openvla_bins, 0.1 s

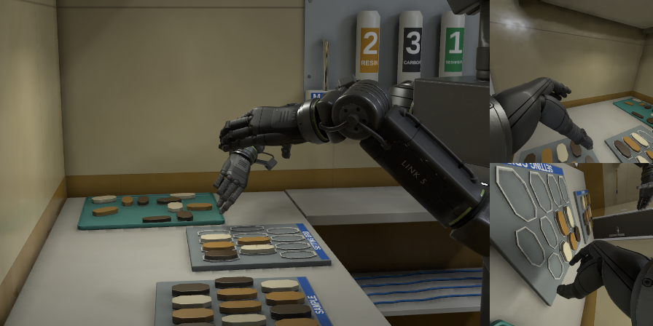R -51 95 1580, -54 83 9, 13 19 -97, 27, tips 13 12 105, 13 67 106, 6 36 63, -8 34 56, -18 33 50. L 18 -30 1112, -30 47 83, 94 30 17, 81, tips 13 10 103, 18 -89 104, 3 -89 105, -11 -90 102, -24 -88 86. Base. Camera 1256, 0 -98 -19

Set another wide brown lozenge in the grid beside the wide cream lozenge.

122 128 136 127 146 131 88 128 128 128 128 128 128 128 128 128 128 128 128 128 128 128 128 128 128 128 128 128 255 128 128 128 128 128 128 128 128 128 128 128 128 128 128 128 128 128 128
